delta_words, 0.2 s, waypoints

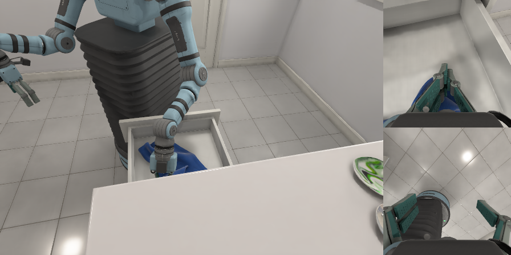R -653 534 635, 0 100 0, -84 0 55, 120. L -73 659 295, -3 82 -57, -100 0 6, 0. Camera 1270, 3 73 68, 100 -4 0

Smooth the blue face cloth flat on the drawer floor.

R right 0 L down 2 tipaway 0
